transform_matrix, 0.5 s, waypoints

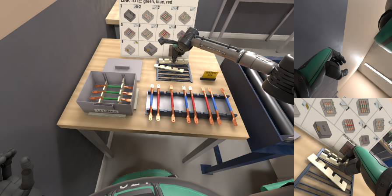R 674 -268 39, 8 -2 -100, 97 -23 8, 0, tips 15 38 124, 17 54 126, 7 43 64, -10 41 58, -21 38 54. L 205 245 193, 65 -45 61, -16 -87 -46, 21, tips 15 -29 124, 21 -64 126, 4 -65 125, -12 -65 122, -28 -67 110. Base. Head -10 49. Camera 114 -13 481, 58 -11 -81, -17 -99 1
right matrix: 0.231 0.970 0.078 0.674 0.973 -0.231 -0.016 -0.268 0.002 0.080 -0.997 0.039; gripper: 0.000; thumb: 0.015 0.038 0.124; index: 0.017 0.054 0.126; middle: 0.007 0.043 0.064; ring: -0.010 0.041 0.058; little: -0.021 0.038 0.054
left matrix: -0.743 -0.164 0.649 0.205 -0.200 -0.871 -0.449 0.245 0.639 -0.463 0.614 0.193; gripper: 0.021; thumb: 0.015 -0.029 0.124; index: 0.021 -0.064 0.126; middle: 0.004 -0.065 0.125; ring: -0.012 -0.065 0.122; little: -0.028 -0.067 0.110
base: 0.000 0.000 0.000
head: -0.168 0.850

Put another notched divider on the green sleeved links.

right matrix: -0.248 0.963 0.106 0.621 0.969 0.245 0.034 -0.145 0.007 0.111 -0.994 0.106; thumb: 0.016 0.048 0.121; index: 0.018 0.044 0.122; middle: 0.007 0.043 0.065; ring: -0.010 0.041 0.057; little: -0.020 0.038 0.054
